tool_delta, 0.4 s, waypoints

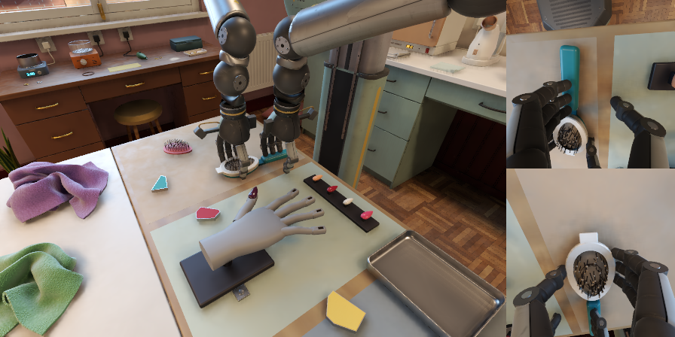R -57 430 585, -2 100 2, -43 -3 90, 69, tips 0 -43 145, 23 38 146, 0 43 147, -23 40 147. L 59 423 598, -6 99 12, 42 13 -90, 59, tips 0 40 145, 23 -37 145, 0 -37 146, -23 -37 146. Base. Camera 1252, -2 61 79, 100 3 0

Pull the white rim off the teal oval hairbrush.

R501500487500500500486t500546484i500475495m500469494r500472495 L501504514495500499502t500499500i500497502m500498501r500499501 B500500500
